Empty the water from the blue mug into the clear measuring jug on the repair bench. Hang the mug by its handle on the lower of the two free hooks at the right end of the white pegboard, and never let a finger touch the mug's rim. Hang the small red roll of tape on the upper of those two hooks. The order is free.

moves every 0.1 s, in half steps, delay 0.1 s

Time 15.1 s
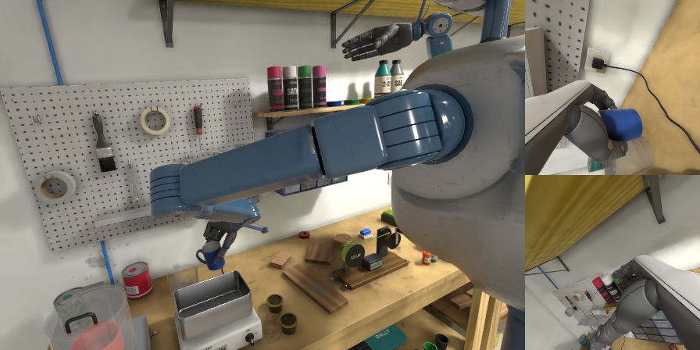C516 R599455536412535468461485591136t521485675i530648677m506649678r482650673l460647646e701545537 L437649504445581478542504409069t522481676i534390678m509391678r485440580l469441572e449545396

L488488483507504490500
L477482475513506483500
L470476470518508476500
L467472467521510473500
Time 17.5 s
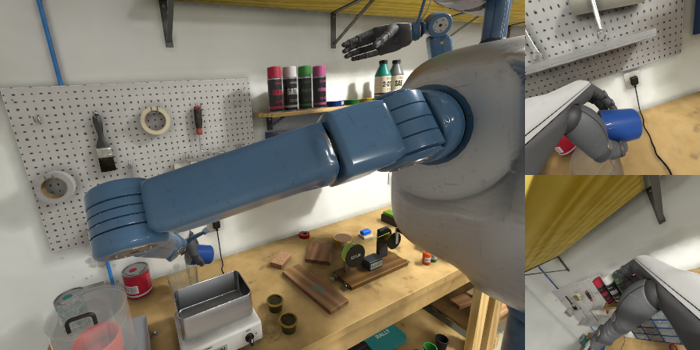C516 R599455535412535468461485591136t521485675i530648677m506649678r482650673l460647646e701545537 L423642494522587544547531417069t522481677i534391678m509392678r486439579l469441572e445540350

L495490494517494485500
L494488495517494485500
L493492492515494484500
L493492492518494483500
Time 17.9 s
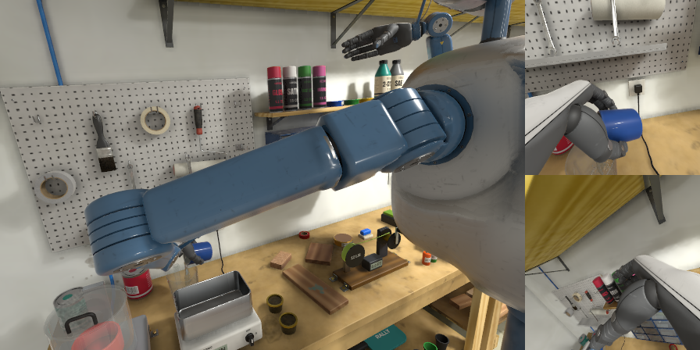C516 R599455535412535468461485591136t521485675i530648677m506649678r482650673l460647646e701545538 L421640493529578555553535423069t522481677i534391678m509392678r486439579l469441572e446544348

L493492492518492483500
L493494490521492483500
L489492489522490481500
L490494487522488481500
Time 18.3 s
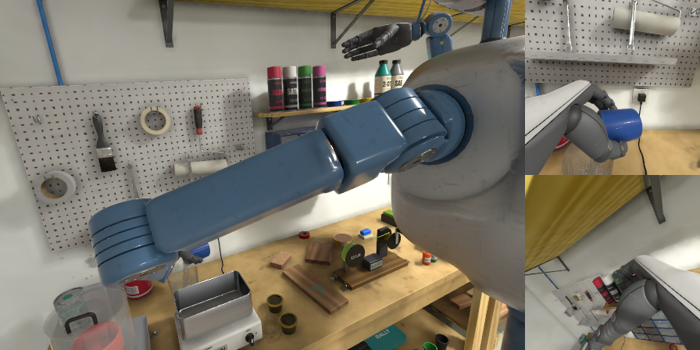C516 R599455535412535468461485591136t521485675i530648677m506649678r482650673l460647646e701545538 L419638493536566567561537430069t522481677i534391678m509392678r486439579l469441572e448549347

L490494487523488483500
L494496488521490486500
L493498490517492488500
L496496492513492490500
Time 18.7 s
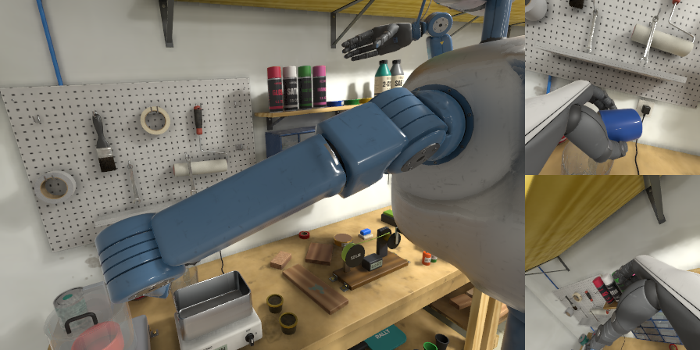C516 R599455535412535468461485591136t521485675i530648677m506649678r482650673l460647646e701545538 L416637491537549579571539442069t522481677i534391678m509392678r486439579l469441572e450555346

L498498493512494491500
L501496496509496494500
L501494496505496496500
hold
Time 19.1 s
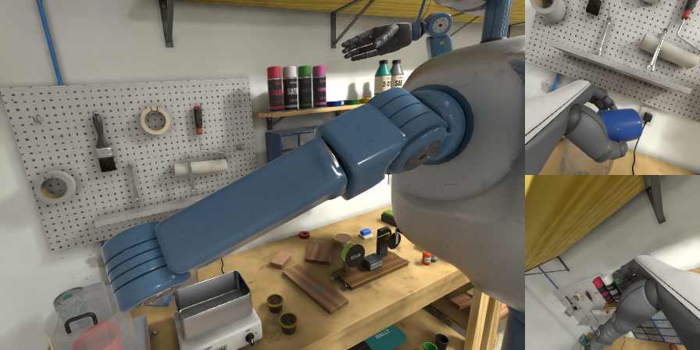C516 R599455535412535468461485591136t521485675i530648677m506649678r482650673l460647646e701545538 L415637490537540584576539448069t522481677i534391678m509392678r486439579l469441572e451558346

hold
hold
L503496500
hold
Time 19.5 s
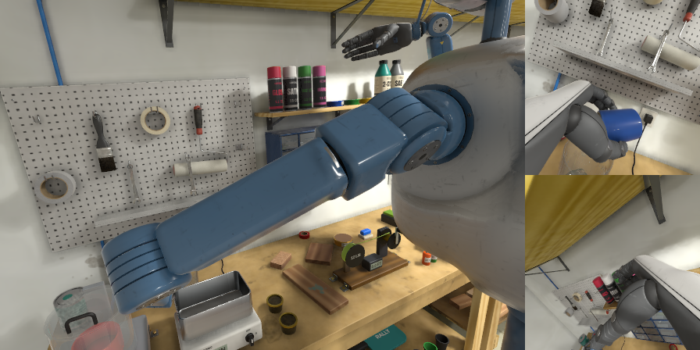C516 R599455535412535468461485591136t521485675i530648677m506649678r482650673l460647646e701545538 L415637489536539585577539449069t522481677i534391678m509392678r486439579l469441572e451559346

hold
L512488494502500501500
L521478489505502504500
L531468486508504509500
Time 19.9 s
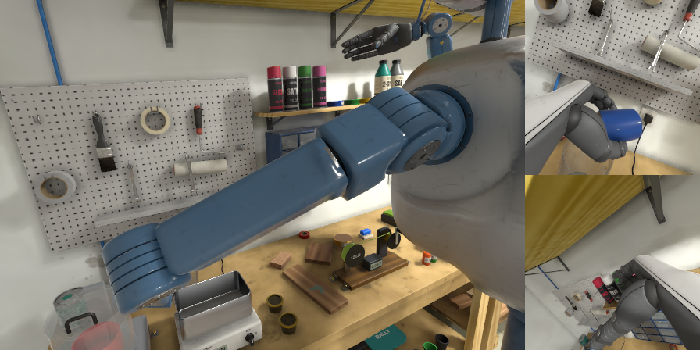C516 R599455536412535468461485591136t521485675i530648677m506649678r482650673l460647646e701545538 L415636489536539585577539449069t522481677i534391678m509392678r486439579l469441572e451558345

L537462491513506513500
L547452498515508517500
L552444505520510520500
L559436512523512523500
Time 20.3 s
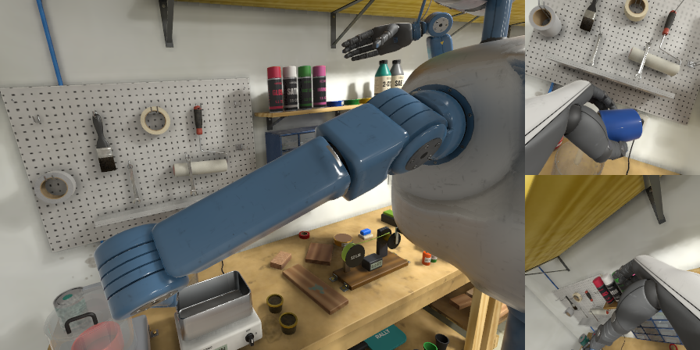C516 R599455535412535468461485591136t521485675i530648677m506649678r482650673l460647646e701545537 L422629488535536586571550450069t522481677i534391678m509392678r486439579l469441572e451557341

L565430517525512524500
L567422524526512525500
L569422528527510523500
L568420532527510523500
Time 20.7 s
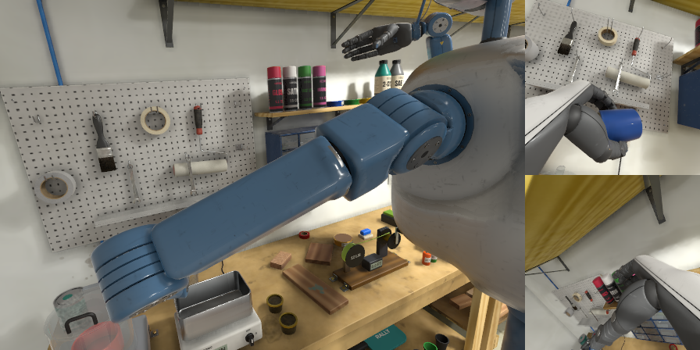C516 R599455536412535468461485591136t521485675i530648677m506649678r482650673l460647646e701545538 L435614491536528589556570456069t522481677i534391678m509392678r486439579l469441572e452556340

L568422537526510522500
L565420540525508519500e499516534
L565422540525508519500e498514539
L563420543524506521500
